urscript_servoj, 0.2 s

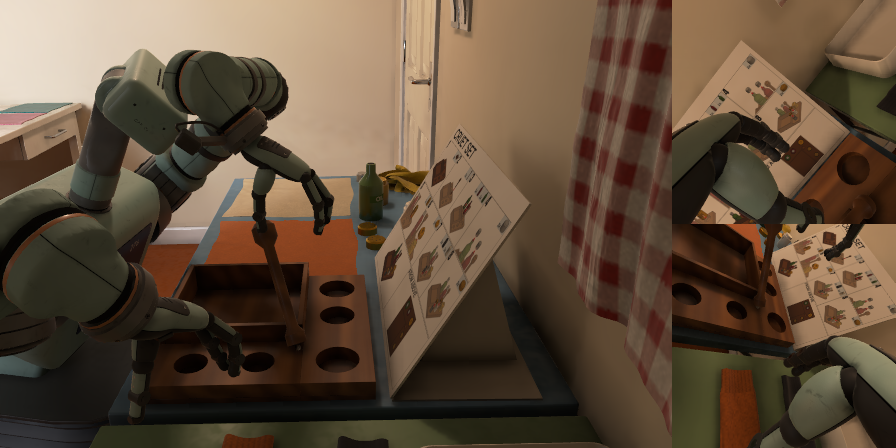R joints 121 123 -71 114 161 -91 -5, 454 -360 140, 0 0 -100, 57 82 0, 81, tips 13 -10 103, 18 89 104, 3 90 105. L joints 154 27 -75 82 132 -123 132, 506 -120 212, 1 0 -100, -100 -5 -1, 59, tips 13 -3 105, 18 -75 106, 4 -75 105. Torso joints 45. Base. Camera 671 -783 482, -15 92 -37, 99 15 -2
servoj([2.1041, 2.1541, -1.2397, 1.9917, 2.8054, -1.5852, -0.0921]) # right
rq_move(0) # right
set_thumb([0.013, -0.010, 0.103]) # right
set_index([0.018, 0.089, 0.104]) # right
set_middle([0.003, 0.090, 0.105]) # right
servoj([2.6845, 0.4735, -1.3066, 1.4288, 2.3074, -2.1484, 2.3068]) # left
rq_move(68) # left
set_thumb([0.013, -0.003, 0.105]) # left
set_index([0.018, -0.075, 0.106]) # left
set_middle([0.004, -0.075, 0.105]) # left
set_torso([0.045])
set_base([0.000, 0.000, 0.0000])

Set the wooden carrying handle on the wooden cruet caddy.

servoj([2.6273, 0.5098, -1.2247, 1.4751, 2.2451, -2.1169, 2.1730]) # left
rq_move(64) # left
set_index([0.017, -0.076, 0.106]) # left
set_base([0.000, 0.000, -0.0001])
